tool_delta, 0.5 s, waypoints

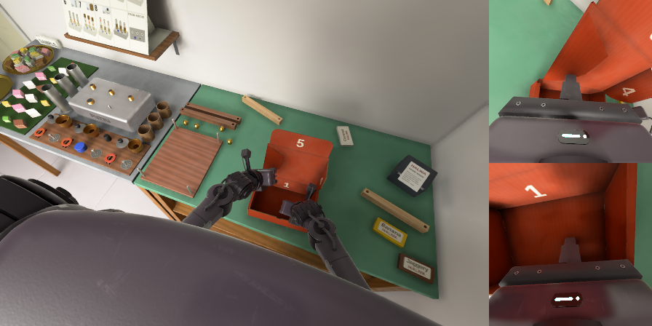R 180 823 275, -1 94 35, 94 12 -32, 0. L 103 717 390, 57 60 56, 81 -51 -28, 0. Base. Camera 840, 0 86 51, 100 0 0

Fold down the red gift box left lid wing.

R491503511500498500501 L503500505501500501501 B500500500
